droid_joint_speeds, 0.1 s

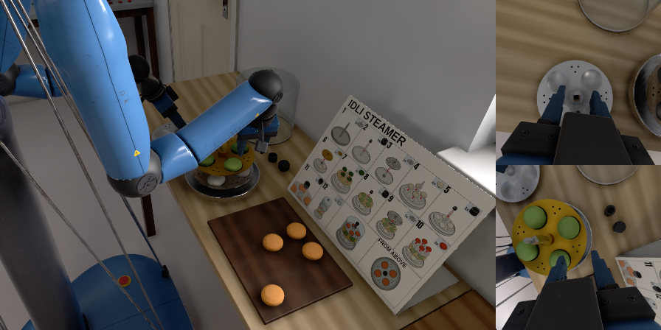R joints -13 0 109 17 -100 -60, 439 -66 132, 7 32 -94, 97 -23 0, 45. L joints 4 -31 119 2 -58 -4, 350 226 62, 50 0 -87, 0 -100 0, 46. Torso joints 731. Base. Camera 16 -785 744, 39 68 -63, 88 -47 5

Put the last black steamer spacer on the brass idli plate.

[0.09, 0.39, -0.67, 0.16, 0.45, 0.09, 0.52, 0.02, -0.01, 0.01, 0.01, 0.01, -0.02, 0.51, 0.000, 0.000, 0.000, 0.00]
